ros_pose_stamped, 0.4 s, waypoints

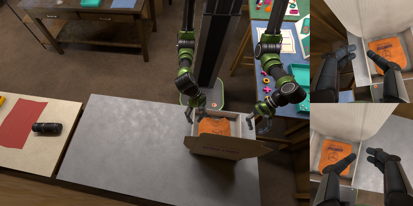R 697 -131 1071, 55 3 -84, 25 -96 13, 24, tips 0 -21 146, 12 20 147, -12 21 147. L 708 170 1071, 55 -4 -84, -30 -94 -15, 25, tips 0 22 145, 12 -20 147, -12 -20 147. Base. Camera 1068 -213 1943, -45 -15 -88, -15 98 -9
right_pose: {position: {x: 0.6965, y: -0.1314, z: 1.0715}, orientation: {x: 0.948, y: 0.138, z: 0.286, w: 0.027}}
right_gripper: {position: 0.0241}
right_thumb: {thumb_x: 0.0000, thumb_y: -0.0210, thumb_z: 0.1456}
right_index: {index_x: 0.0115, index_y: 0.0198, index_z: 0.1469}
right_middle: {middle_x: -0.0115, middle_y: 0.0205, middle_z: 0.1469}
left_pose: {position: {x: 0.7078, y: 0.1704, z: 1.0706}, orientation: {x: -0.943, y: 0.168, z: -0.285, w: 0.028}}
left_gripper: {position: 0.0250}
left_thumb: {thumb_x: 0.0000, thumb_y: 0.0216, thumb_z: 0.1453}
left_index: {index_x: 0.0115, index_y: -0.0204, index_z: 0.1465}
left_middle: {middle_x: -0.0115, middle_y: -0.0205, middle_z: 0.1469}
base: {forward: 0.0000, left: 0.0000, turn_left: 0.000}

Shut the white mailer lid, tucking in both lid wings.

right_pose: {position: {x: 0.7260, y: -0.1831, z: 1.0820}, orientation: {x: 0.880, y: 0.363, z: 0.283, w: 0.120}}
right_gripper: {position: 0.0255}
right_thumb: {thumb_x: 0.0000, thumb_y: -0.0215, thumb_z: 0.1455}
right_index: {index_x: 0.0115, index_y: 0.0201, index_z: 0.1469}
right_middle: {middle_x: -0.0115, middle_y: 0.0203, middle_z: 0.1468}
left_pose: {position: {x: 0.7382, y: 0.2203, z: 1.0813}, orientation: {x: -0.876, y: 0.371, z: -0.285, w: 0.117}}
left_gripper: {position: 0.0251}
left_thumb: {thumb_x: 0.0000, thumb_y: 0.0222, thumb_z: 0.1453}
left_index: {index_x: 0.0115, index_y: -0.0210, index_z: 0.1465}
left_middle: {middle_x: -0.0115, middle_y: -0.0211, middle_z: 0.1469}
base: {forward: 0.0001, left: 0.0000, turn_left: 0.000}
